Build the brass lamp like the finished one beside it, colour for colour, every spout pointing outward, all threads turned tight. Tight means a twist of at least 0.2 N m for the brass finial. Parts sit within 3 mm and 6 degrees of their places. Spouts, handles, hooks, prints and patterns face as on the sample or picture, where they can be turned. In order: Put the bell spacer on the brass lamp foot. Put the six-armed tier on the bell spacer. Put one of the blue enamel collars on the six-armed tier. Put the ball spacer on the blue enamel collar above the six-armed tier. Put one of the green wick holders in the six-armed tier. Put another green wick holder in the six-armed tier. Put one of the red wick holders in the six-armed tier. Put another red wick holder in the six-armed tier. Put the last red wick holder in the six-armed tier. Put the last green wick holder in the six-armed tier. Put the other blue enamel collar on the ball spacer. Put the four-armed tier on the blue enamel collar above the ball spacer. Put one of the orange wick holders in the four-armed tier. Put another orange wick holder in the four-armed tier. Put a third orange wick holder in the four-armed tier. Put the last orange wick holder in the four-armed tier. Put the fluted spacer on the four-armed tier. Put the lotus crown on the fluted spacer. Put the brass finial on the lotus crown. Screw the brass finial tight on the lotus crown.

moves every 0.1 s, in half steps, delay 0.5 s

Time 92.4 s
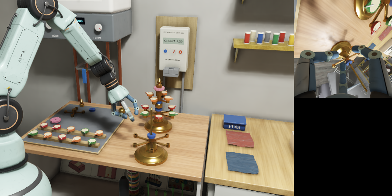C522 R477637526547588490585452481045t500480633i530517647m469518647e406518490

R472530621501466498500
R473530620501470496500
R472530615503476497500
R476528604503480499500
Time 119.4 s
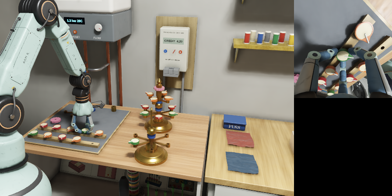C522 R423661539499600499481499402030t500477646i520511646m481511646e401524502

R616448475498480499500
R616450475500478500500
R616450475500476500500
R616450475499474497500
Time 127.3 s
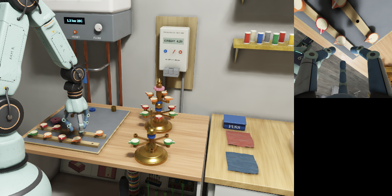C522 R419648518500600499600500497044t500470646i526515647m474515647e393511482

R449508551501494503500
R465504537502494501500
R481502519
R493502508
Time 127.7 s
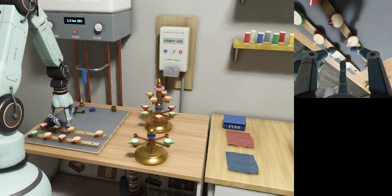C522 R400650537501600499599500510044t500470646i526515647m474515647e388515492

hold
hold
hold
hold
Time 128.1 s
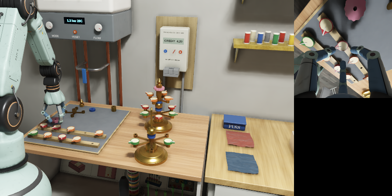C522 R388652548500600499599500516044t500470646i526515647m474515647e384518499

hold
R500516500
R500532500
R500536500
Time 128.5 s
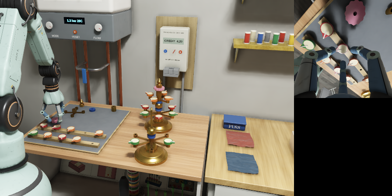C522 R387652549500600500599500516044t500470646i526515647m474515647e384518499

R500532500
R500526500499500502500
R500520500
R500512500
hold
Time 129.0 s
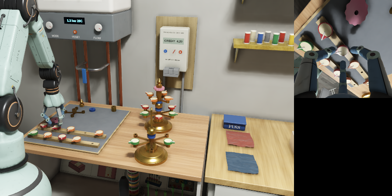C522 R388656549500600500599500516044t500470646i526515647m474515647e384520502

hold
Rt500504500i496497500m505497500
hold
Rt500504500i496497500
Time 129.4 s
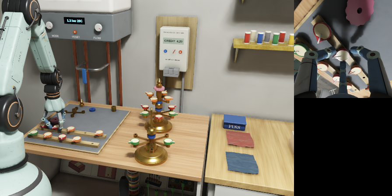C522 R388662549499600499599501516044t500470646i526515647m474515647e385523506

Rt500504500i495498500m505497500
Rt500504500i495498500m505497500
Rt500502500i495498500m501500500
Rt500504498i494497497m506497497
Rt500509496i488493494m513493493
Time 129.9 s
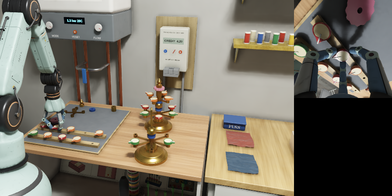C522 R388662549499600499599501516037t500473646i523513647m478513647e385524507

hold
hold
R502478501500502500500m511493495
R508458496500506500500
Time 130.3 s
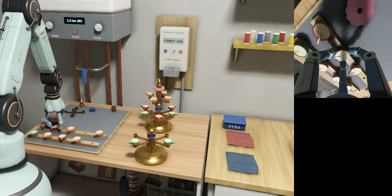C522 R387662549499600499599501516032t500475647i521512647m480512648e385524506

R534446486500514500500
R564444473500522500500
R591454461500530500500
R608468454500536500500t500510496i488493494m513493494
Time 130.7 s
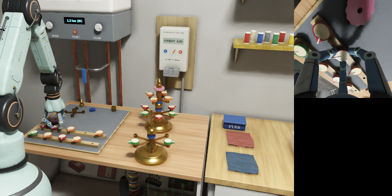C522 R388661549499600499599501516030t500476646i520511646m481511646e385524507

R616476450498544499500t500511496i486492493m514492493
R618480451499552497500t500512495i485491492m516491492
R618482451499558497500
R620482450498562499500
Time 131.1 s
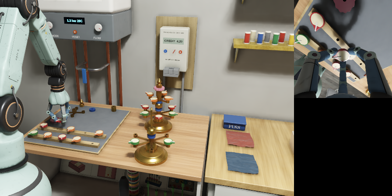C522 R397650545499600500600501503030t500476646i520511646m481511646e387517497

R618484449498562499500
R620484450499562497500
R618484451499558497500
R618482451499554497500
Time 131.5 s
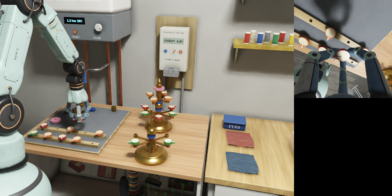C522 R422645534499600500595501469030t500476646i520511646m481511646e394514489

R618482451498548499500
R613484451500542500500
R598488459501532498500
R581488466499524497500
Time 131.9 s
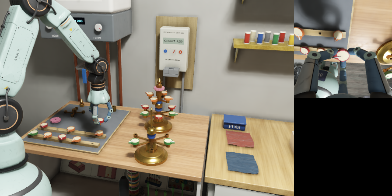C522 R447641524498600501572502430030t500476646i520511646m481511646e402514485

R564490473499516497500
R547494480498512499500t500508497i490494495m510493495
R525496489
hold
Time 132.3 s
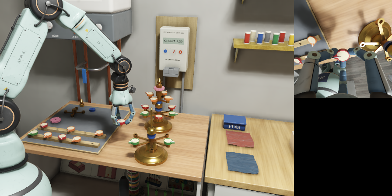C522 R471637513498600502544502410030t500476646i520511646m481511646e413517483

hold
R499500502
hold
hold
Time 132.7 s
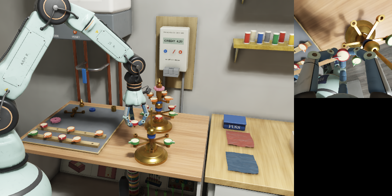C522 R484635508498600501534502406030t500476646i520511646m481511646e420520482

hold
hold
R500520500503504499500
R500538500503506499500
R501542498502504501500
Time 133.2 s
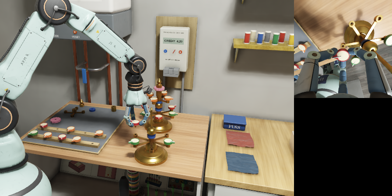C522 R484635508499600501534501406030t500476646i520511646m481511646e420521482

R500534500
R500524500
R500516500i490492496m510495496
R500512500
R500510500
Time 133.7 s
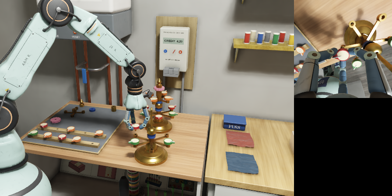C522 R484640508499600502531502405030t500476646i520512646m481510646e422522482

R500506500
hold
hold
R500476500t500511496i488490494m513494495
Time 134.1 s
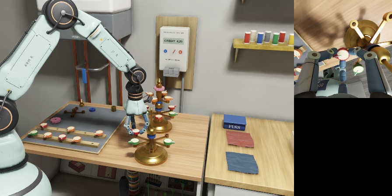C522 R484645508499600502531503405030t500476646i520512646m481510646e425524484

R500454500t500512495i486489492m514493493
R500448500t500509497i490491495m510495496
R500456500m509495496
R500474500
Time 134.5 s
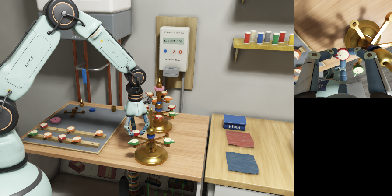C522 R484646508499600502531503405030t500476646i520512646m481510646e425525484

hold
hold
hold
hold
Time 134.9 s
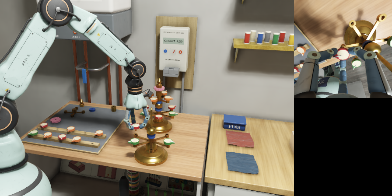C522 R484637508499600502531503405030t500476646i521511646m482510646e422522482

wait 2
R500522500501508498500
R497542501499514496500
R499542502499510497500t500510496m508495497
R500530500
R500520500
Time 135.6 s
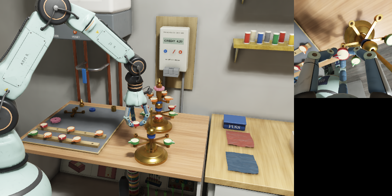C522 R484635508499600502531503405030t500475646i521511646m482510646e420520481

R500514500
R500508500m508494496
hold
hold
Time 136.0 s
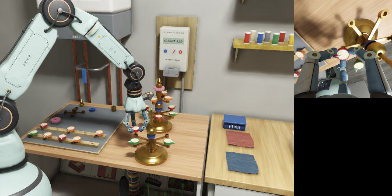C522 R484643508501600502525502403030t500475646i521511646m482510646e423523483

R500500500
Rt500507497i492494496m506496497
Rt500502499i497498499m502499499
Rt500499500i501501500m499501500
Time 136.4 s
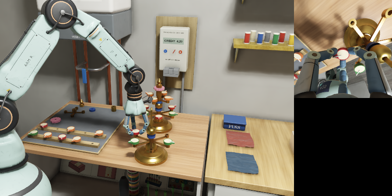C522 R484645508501600502525502403030t500476646i521511646m481510646e424524484

Rt500497500i503502500m497502500
Rt500495500i504502500m496502500
Rt500496500
Rt500499500i503502500m496503500
hold
Ri501501500
hold
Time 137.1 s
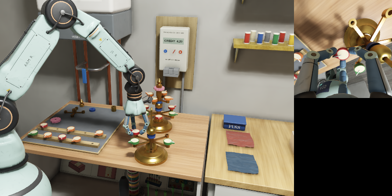C522 R484645508501600502525502403035t500473646i523512647m479511646e424524484

Rt500499500m499501500
hold
hold
R500476500i500501500
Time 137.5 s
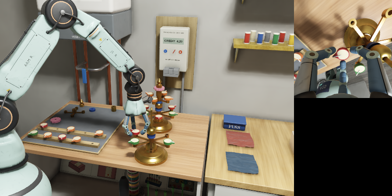C522 R484645508501600502525502403042t500471646i526514647m475514646e424524484

R493454502
R460450508500498500500
R423464514500494500500
R398488521498492499500
R389510524497490501500
R386522525499490502500
R387526523499488502500
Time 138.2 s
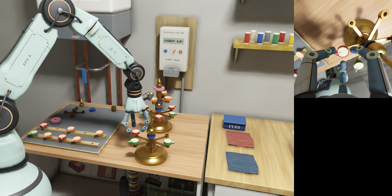C522 R483640508501600502525502403044t500470646i526515647m474515646e422522483

R385526523499486502500
R385526523501486503500
R385526523501488503500
R387526523499488502500
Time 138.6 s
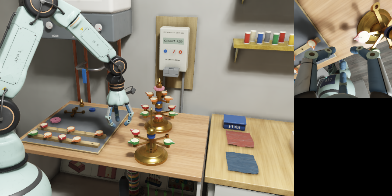C522 R463637512501600501530501405044t500470646i526515647m474515646e408515481

R391526525499490502500
R398524523501492503500
R407520519501492503500
R423518516
